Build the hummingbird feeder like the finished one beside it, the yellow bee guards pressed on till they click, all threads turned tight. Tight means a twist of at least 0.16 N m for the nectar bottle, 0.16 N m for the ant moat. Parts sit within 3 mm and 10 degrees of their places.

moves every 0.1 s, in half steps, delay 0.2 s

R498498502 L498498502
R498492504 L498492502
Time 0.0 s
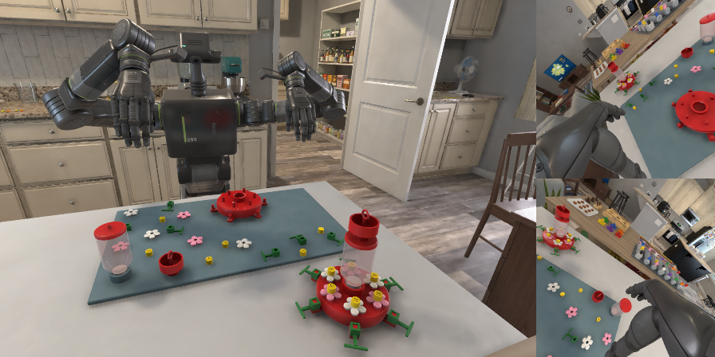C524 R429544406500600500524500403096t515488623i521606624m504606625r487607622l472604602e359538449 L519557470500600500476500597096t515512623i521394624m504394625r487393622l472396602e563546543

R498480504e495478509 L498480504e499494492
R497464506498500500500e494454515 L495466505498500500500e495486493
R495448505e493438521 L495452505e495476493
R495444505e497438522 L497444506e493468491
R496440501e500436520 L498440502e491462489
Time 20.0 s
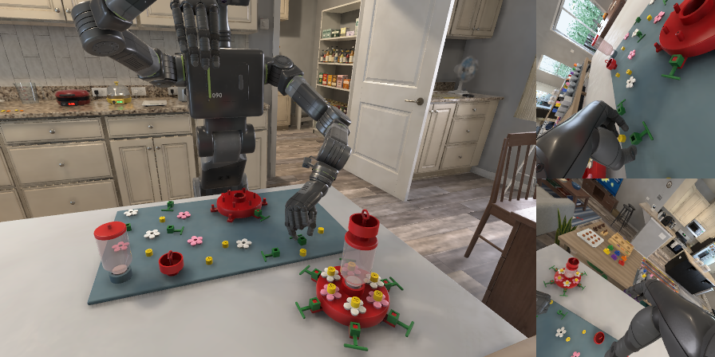C524 R469504392500600500531500405096t515488623i521606624m504606625r487607622l472604602e395489442 L522609404512597476589500545016t515475624i515431625m507457574r490460566l479461560e555556499

L500504502
hold
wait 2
Lt500495500i500505500
hold
Li500505500
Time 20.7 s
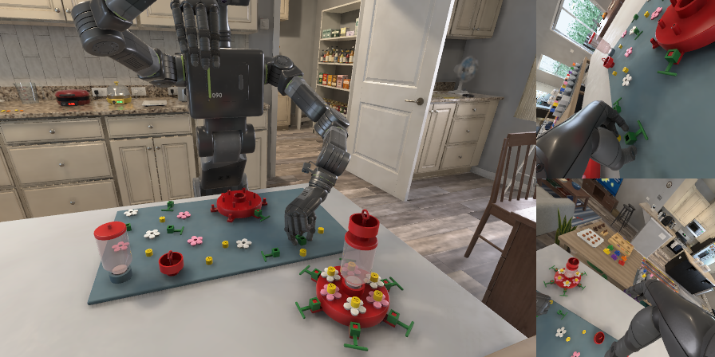C524 R469504392500600500531500405096t515488623i521606624m504606625r487607622l472604602e395489442 L522612405512596476589500545016t515475624i515431625m507457574r490460566l479461560e554557499

Lt500496500i500505500
Li501505500
Lt500496500i501505500
Lt500496500i501505500
Lt500497499i500504499l500500499
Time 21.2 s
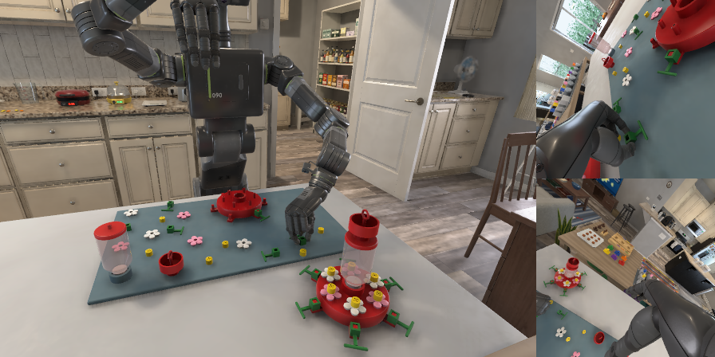C524 R469504392500600500531500405096t515488623i521606624m504606625r487607622l472604602e395489442 L522612405512597477589500545005t515468624i516439626m507457574r490460566l479461560e554557499

Lt501493498i501507497m500500497r500500497l500500498
Ll501500497
L498490502t501491498i501508498m500500497r500500497
L498474504m500500497r500500497l501500497
L488456513500498500500m500500497r500500497
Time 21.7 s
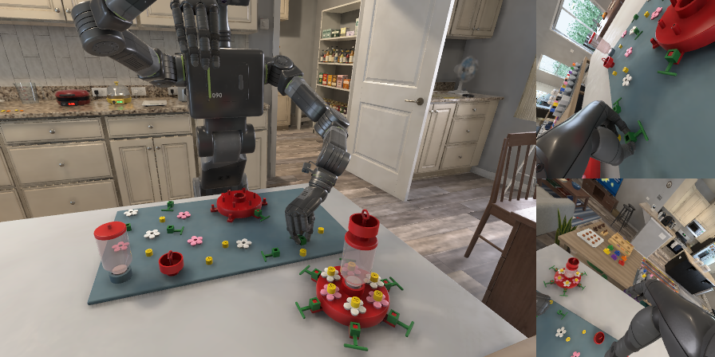C524 R469504392500600500531500405096t515488623i521606624m504606625r487607622l472604602e395489442 L522612405512597477589500545004t515468624i516441625m507457571r490460563l479461557e554557499

L472444529500494500500m500500497r500500497l500500498
L452446548500492500500e534488522
L431454566500488500500m500500497r500499498l500499498
L422466577500488500500
L416476580502488500500
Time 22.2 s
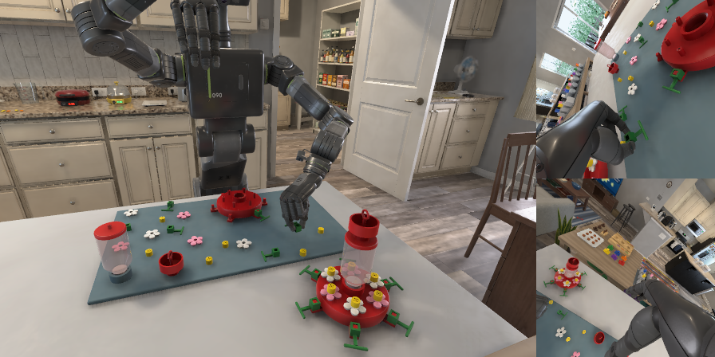C524 R469504392500600500531500405096t515488623i521606624m504606625r487607622l472604602e395489442 L515601411513596477587500549004t515467625i516441626m507457567r490460560l479461554e561554504

L416480580502488500500m500499499r499499499l500499499
L415482582502486500500
L415482582500486500500
L415484582500486500500
L413482582500488500500
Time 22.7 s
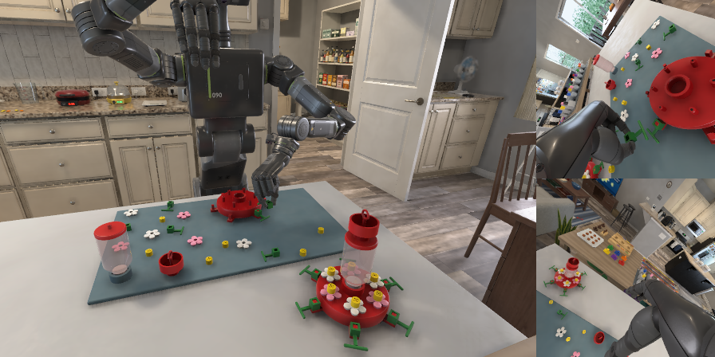C524 R469504392500600500531500405096t515488623i521606624m504606625r487607622l472604602e395489442 L495596430516596479582500558004t515467625i516441626m507456565r490459558l479459552e561559508

L413482582502488500500
L415484582502488500500
L415490582500486500500
L418504579500486500500
L424520573500488500500
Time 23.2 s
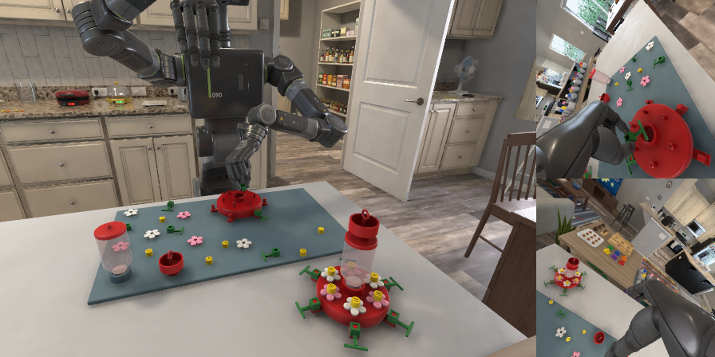C524 R469504392500600500531500405096t515488623i521606624m504606625r487607622l472604602e395489442 L475592450518596481575500566004t515467625i516441626m507456565r490459558l478459552e551567507

L441536557500490500500
L463548538500492500500
L484546518
L495532507
L500516502
